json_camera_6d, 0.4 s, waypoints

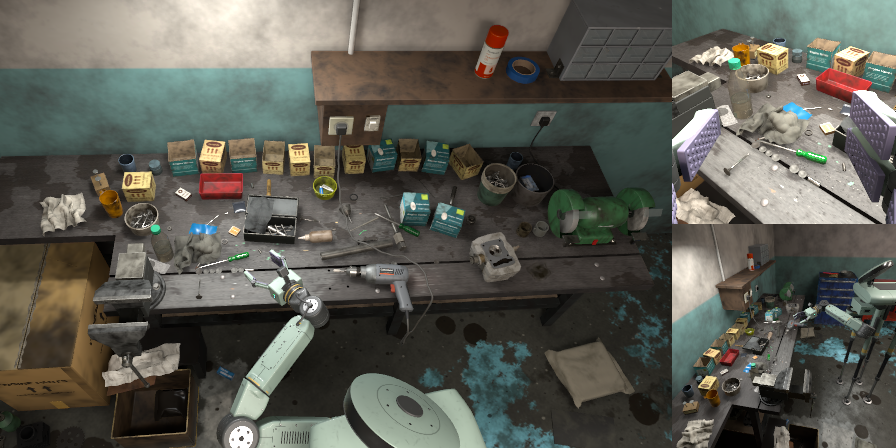R -222 125 1601, -67 -46 59, 74 -52 43, 85. Base. Camera 1757, 7 -56 -83
{"arm": {"position": [-0.222, 0.125, 1.601], "rotation": [-0.106, -0.722, -0.684, 0.737, -0.519, 0.433], "gripper": 0.085}, "base": [0.000, 0.000, 0.000]}

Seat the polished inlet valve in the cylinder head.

{"arm": {"position": [-0.252, 0.047, 1.515], "rotation": [0.017, -0.598, -0.801, 0.638, -0.611, 0.469], "gripper": 0.085}, "base": [0.001, 0.000, 0.001]}
